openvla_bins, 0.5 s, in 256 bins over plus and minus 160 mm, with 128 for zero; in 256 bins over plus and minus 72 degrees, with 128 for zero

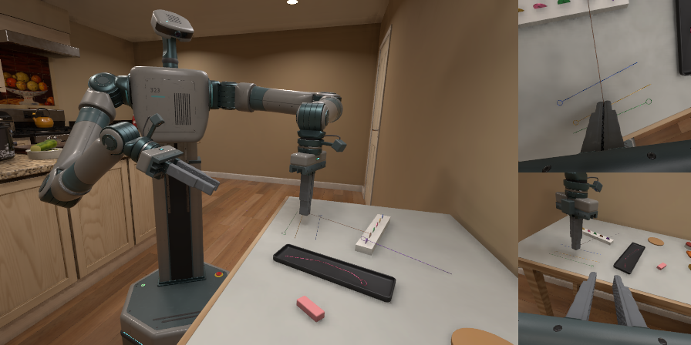R -118 35 645, 88 47 -3, -14 21 -97, 30. L 130 107 740, -4 97 24, -59 17 -79, 1. Camera 304, 2 -98 -22

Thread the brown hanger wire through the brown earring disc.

128 128 128 128 128 128 60 129 128 127 128 128 128 8
